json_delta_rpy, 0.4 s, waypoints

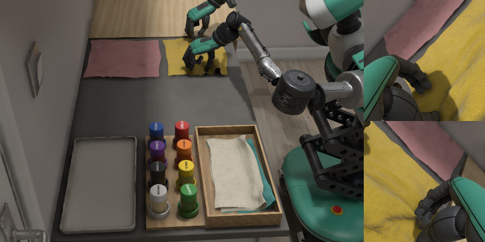R 616 -234 25, 5 1 -100, 98 18 5, 0, tips 16 44 122, 23 55 125, 6 53 124, -10 43 56, -22 42 51. L 627 -46 18, 9 -3 -100, -96 25 -10, 34, tips 16 -18 125, 23 -67 125, 6 -67 125, -10 -41 66, -21 -39 59. Base. Camera 775 1293 863, -6 -78 -63, -100 6 1

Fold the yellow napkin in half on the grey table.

{"right": {"position": {"x": 1.6, "y": 0.0, "z": -1.1}, "rotation": {"roll": 0.0, "pitch": 0.1, "yaw": 0.0}, "thumb": {"thumb_x": 2.2, "thumb_y": 19.7, "thumb_z": -10.1}, "index": {"index_x": -2.3, "index_y": -12.3, "index_z": -5.1}, "middle": {"middle_x": -0.6, "middle_y": -9.0, "middle_z": -4.7}, "ring": {"ring_x": -0.1, "ring_y": 0.1, "ring_z": -0.1}, "little": {"little_x": 0.3, "little_y": 0.0, "little_z": -0.1}}, "left": {"position": {"x": 4.0, "y": 0.9, "z": -7.5}, "rotation": {"roll": 0.1, "pitch": -0.5, "yaw": 0.0}, "grip": 0.19, "thumb": {"thumb_x": -2.5, "thumb_y": -16.9, "thumb_z": -3.4}, "index": {"index_x": 0.0, "index_y": -0.1, "index_z": 0.0}, "middle": {"middle_x": 0.0, "middle_y": 0.0, "middle_z": -0.2}, "ring": {"ring_x": 0.0, "ring_y": 0.0, "ring_z": 0.2}, "little": {"little_x": 0.3, "little_y": -0.1, "little_z": 0.2}}}
